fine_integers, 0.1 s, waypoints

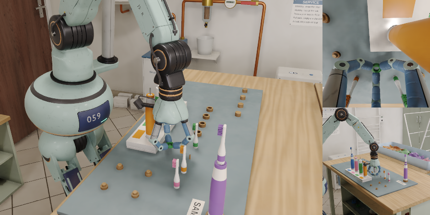R 466 -60 36, 0 0 -100, 19 98 0, 17, tips 0 -17 132, 15 8 132, -14 8 132. Base. Camera 895 -604 486, -58 69 -43, 76 64 0
46633,-6042,3588,2946,31264,-17,1708,0,-1681,13227,1467,823,13196,-1403,767,13201,0,0,0

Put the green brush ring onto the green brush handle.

46349,-6102,8419,2946,31277,-13,208,0,-334,12272,-320,-168,11759,351,-183,11763,-1,59,1
